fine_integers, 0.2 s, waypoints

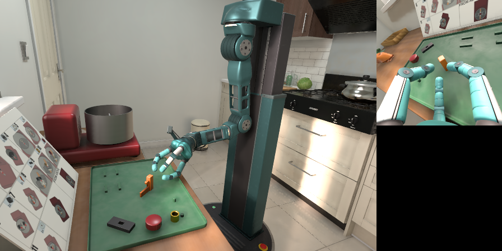R 483 84 59, 89 26 -38, -14 -62 -77, 31, tips 0 -21 153, 24 14 152, -20 12 153. Base. Camera 824 664 445, -58 -75 -31, -80 60 4
48300,8381,5947,-20438,7368,-11742,3092,0,-2066,15295,2385,1377,15248,-1999,1154,15334,0,0,0

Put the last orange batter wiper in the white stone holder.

48302,8385,5954,-20438,7366,-11740,2804,0,-1964,15295,2374,1413,15243,-1781,1017,15271,2,1,-2
